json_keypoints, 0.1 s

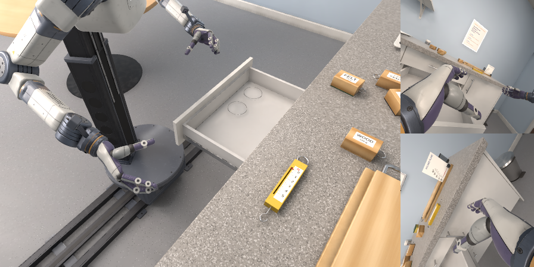R 286 -500 303, 95 30 -14, 22 -89 -39, 96, tips 15 -12 123, 21 106 124, 4 106 125, -13 107 122, -28 104 102. L 325 58 292, -15 -97 -20, -89 22 -41, 96, tips 15 12 123, 21 -106 124, 4 -106 125, -13 -107 122, -28 -104 102. Base. Camera 482 -879 880, -11 65 -75, 99 15 -2
{"right": {"points": [172.6, -535.6, 319.5, 273.0, -448.2, 325.6, 299.0, -551.8, 280.5], "thumb": [14.9, -12.0, 123.1], "index": [21.1, 105.6, 124.2], "middle": [3.9, 106.3, 125.3], "ring": [-12.6, 106.7, 121.6], "little": [-28.1, 104.4, 102.2]}, "left": {"points": [342.4, 174.8, 315.4, 273.3, 71.0, 268.5, 376.3, 45.9, 315.6], "thumb": [15.0, 12.0, 123.1], "index": [21.1, -105.6, 124.2], "middle": [4.0, -106.2, 125.3], "ring": [-12.6, -106.9, 121.5], "little": [-28.1, -104.4, 102.2]}, "base": [0.0, 0.0, 0.000]}

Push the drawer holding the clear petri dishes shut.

{"right": {"points": [172.5, -535.6, 319.4, 273.0, -448.2, 325.6, 299.0, -551.8, 280.5]}, "left": {"points": [342.1, 174.9, 315.8, 273.0, 71.1, 268.6, 376.0, 46.1, 315.8]}, "base": [10.5, 17.5, -0.076]}
